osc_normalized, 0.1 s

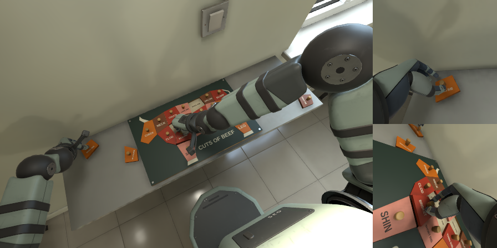R 476 51 43, 0 2 -100, 88 48 1, 4, tips 13 27 105, 14 49 106, 6 37 60, -9 34 53. L 601 417 45, 18 -22 -96, -77 -64 0, 14, tips 12 -21 105, 13 -58 106, 5 -37 62, -8 -34 55. Base. Camera 231 108 649, 40 -13 -91, -44 -90 -6

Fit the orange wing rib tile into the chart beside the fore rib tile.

[0.000, 0.001, -0.009, 0.000, 0.000, 0.000, 1.00, 0.000, 0.000, 0.000, 0.000, 0.000, 0.000, 0.000, 0.000, 0.000, 0.000, 0.000, 0.000, 0.003, 0.000, -0.029, 0.000, 0.000, 0.000, 0.77, -0.001, -0.019, 0.000, 0.000, 0.019, 0.000, 0.000, 0.000, 0.000, 0.000, 0.000, 0.000, 0.000, 0.000, 0.000]
